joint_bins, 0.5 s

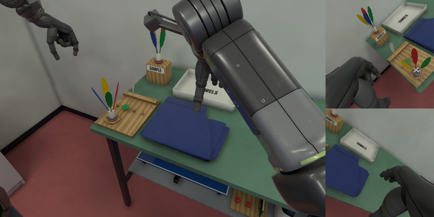R joints 86 56 -55 118 -111 98 -127, 455 -241 332, 0 0 -100, 100 0 0, 96, tips 15 -12 123, 21 106 124, 4 106 125, -13 107 122, -28 104 102. L joints 118 68 -102 107 92 -71 35, 464 296 294, -14 -9 -99, -98 14 13, 32, tips 15 -14 125, 15 -79 126, 6 -44 74, -10 -40 66, -21 -39 59. Torso joints 310. Base. Camera 82 -363 608, 64 42 -64, 54 -84 -1

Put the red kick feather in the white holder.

done
